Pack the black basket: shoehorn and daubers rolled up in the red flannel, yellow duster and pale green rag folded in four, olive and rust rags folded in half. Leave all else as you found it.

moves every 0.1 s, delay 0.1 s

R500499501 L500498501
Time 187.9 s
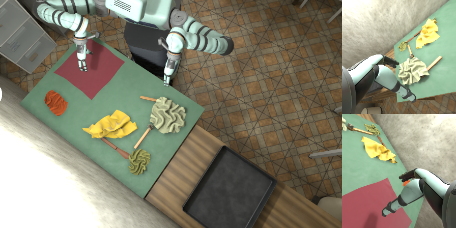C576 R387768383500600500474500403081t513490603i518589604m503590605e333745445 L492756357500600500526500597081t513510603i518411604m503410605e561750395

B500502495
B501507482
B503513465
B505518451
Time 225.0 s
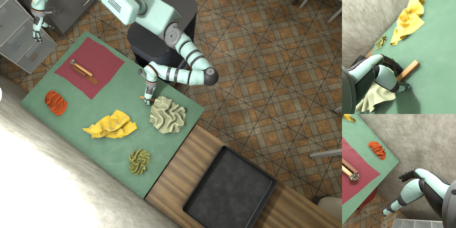C576 R326770425500600500443500418081t513490603i518589604m503590605e341750515 L463810346500600500523500597040t512487605i518435605m503434605e543760358

Lt500495500i500503500m500502500
Lt500493500i500505500m500505500
Lt500493500i500505500
Lt500494500i500505500m500505500
Lt500495500i500505500m500505500
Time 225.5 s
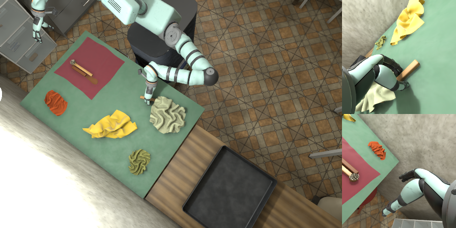C576 R326770425500600500443500418081t513490603i518589604m503590605e341750515 L463810346500600500523500597029t512480605i518440605m503439605e543760358

Lt500495500i500505500m500505500
Lt500495500i500505500m500505500
Lt500495500i500505500m500505500
Lt500495500i500506500m500505500
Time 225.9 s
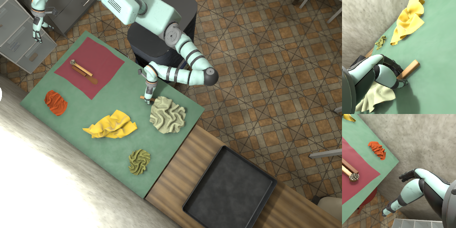C576 R326770425500600500443500418081t513490603i518589604m503590605e341750515 L463810346500600500523500597017t513474605i517445606m503445605e543760358

Lt500495500i500506500m500505500
Lt500497499i500502499m501500500
Lt501487495i500507497m500502498
Lt502478491i499513495m500506497
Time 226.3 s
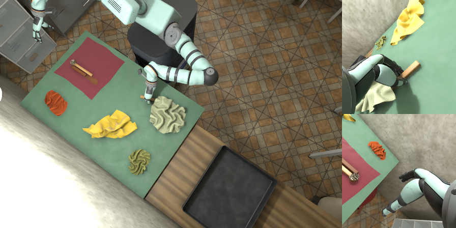C576 R326770425500600500443500418081t513490603i518589604m503590605e341750515 L463810346500600500523500597013t513473605i518448606m504447606e543760358

Lt503473487i499518492m500509496
Lt503474488
hold
hold
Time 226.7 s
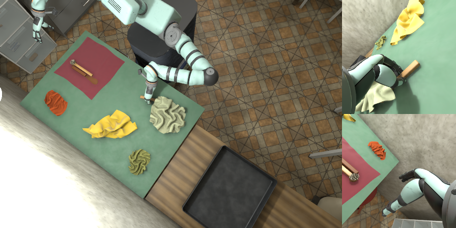C576 R326770425500600500443500418081t513490603i518589604m503590605e341750515 L463810346500600500523500597010t512471604i517448605m503447605e543760358

hold
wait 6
L494497502
L488496503
L483497505
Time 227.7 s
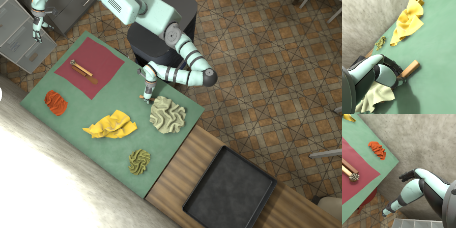C576 R326770425500600500443500418081t513490603i518589604m503590605e341750515 L460809347500600500523500597010t512471604i517448605m503447605e540761356

L479498506
L478498506
L478498506
L478497506
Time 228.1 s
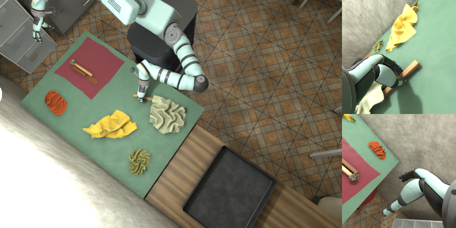C576 R326770425500600500443500418081t513490603i518589604m503590605e341750515 L451809349500600500523500597010t512471604i517448605m503447605e528765350

L478497506
L478498506
L478498506
L479498506
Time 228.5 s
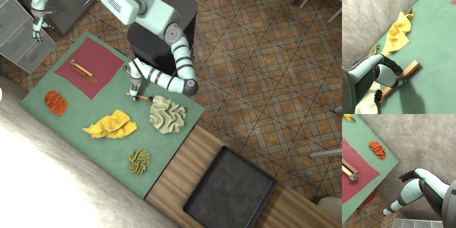C576 R326770425500600500443500418081t513490603i518589604m503590605e341750515 L441809351501600500523500597010t512471604i517448605m503447605e516766346

L479498506
L479498506
L481497506
L489497504
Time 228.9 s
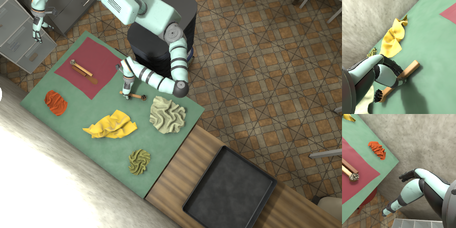C576 R326770425500600500443500418081t513490603i518589604m503590605e341750515 L431809354501600500523500597010t512471604i517448605m503447605e505766345

L497498501
L501499501500500501500
hold
L500497501
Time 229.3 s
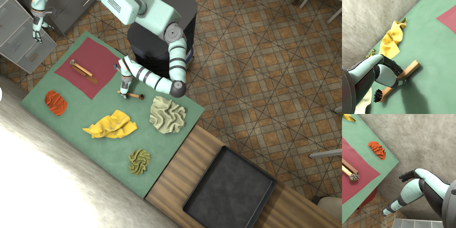C576 R326770425500600500443500418081t513490603i518589604m503590605e341750515 L430809354500600500523500597010t512471604i517448605m503447605e504766345

L493491503499501500500
L486485506498503501500
L480481510497504501500
L475479513496504501500e470494503
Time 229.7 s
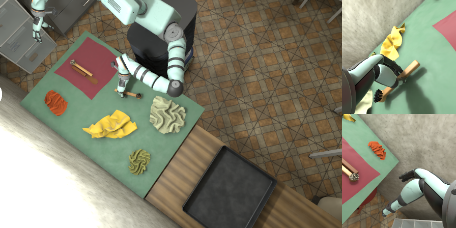C576 R326770425500600500443500418081t513490603i518589604m503590605e341750515 L424803356499600497526503596010t512471604i517448605m503447605e497763346

L471481518496505501500
L468486521496506502500
L467491524496506503500
L468494525496506503500e463503511
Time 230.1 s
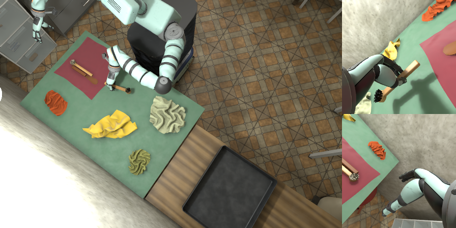C576 R326770425500600500443500418081t513490603i518589604m503590605e341750515 L410798365497600491534509594010t512471604i517448605m503447605e481759349

L468494526496506502500e464505512
L468495527496506502500
L468495526496506503500
L468495525496507503500
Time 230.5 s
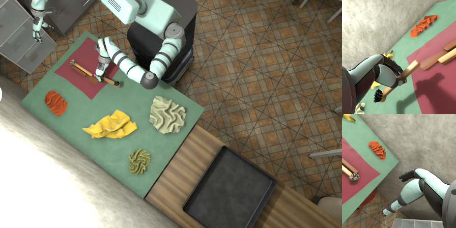C576 R326770425500600500443500418081t513490603i518589604m503590605e341750515 L395796376493599486542516590010t512471604i517448605m503447605e465759356

L469495526496507503500e469511518
L469495526496506503500e469512520
L469496525496506503500e471512521
L469498525496506503500t504475489m501509496e473514522
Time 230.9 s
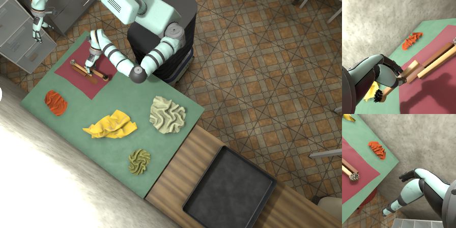C576 R326770425500600500443500418081t513490603i518589604m503590605e341750515 L380795387489597480549522584010t512471604i517448605m503447605e452761365

L473504523496505504500
L478510520495505504500
L483515516495504504500
L488518512495503504500
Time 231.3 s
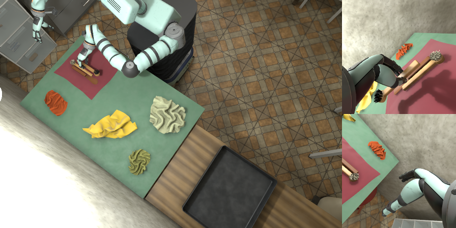C576 R326770425500600500443500418081t513490603i518589604m503590605e341750515 L369799395483595474554530579010t513471604i517449605m504448605e443767373

L493518507497502503500
L497516504499501502500
L500513502
L501509501
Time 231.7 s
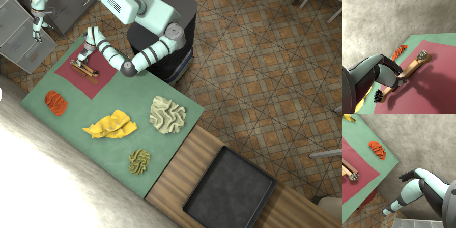C576 R326770425500600500443500418081t513490603i518589604m503590605e341750515 L366806397480594472554534577010t513471604i517449605m504448605e441772376

L502504501
hold
hold
hold
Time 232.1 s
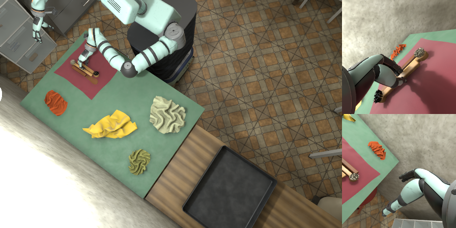C576 R326770425501600500443500418081t513490603i518589604m503590605e341750515 L366808397480594472554534577010t513471604i517449605m504448605e441773375

hold
hold
L502498500
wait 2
L502498501
hold
Lt502481492i500514495m500507497
Lt501493498i500505499m500502499
Lt500501500i500499500m500499500
